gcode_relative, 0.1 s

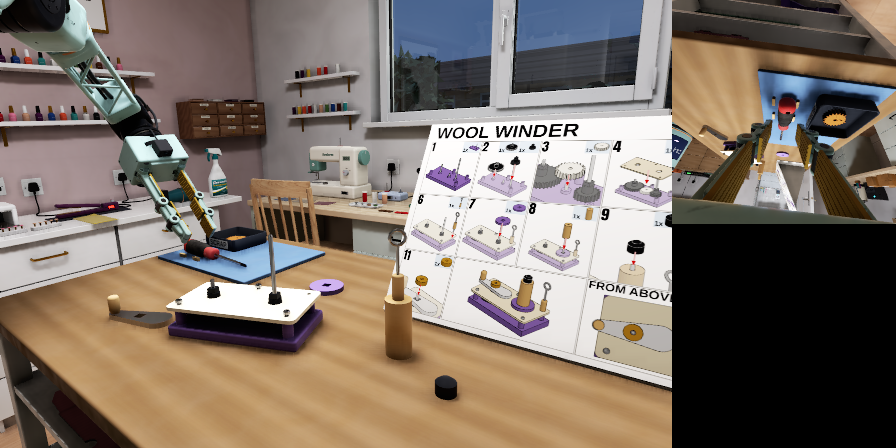R 842 426 70, -13 -69 -71, 98 -19 0, 48. Base. Camera 208 -296 270, 84 49 -22, 50 -87 -4

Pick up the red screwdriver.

G91 G1 X0.0 Y-0.1 Z-8.5
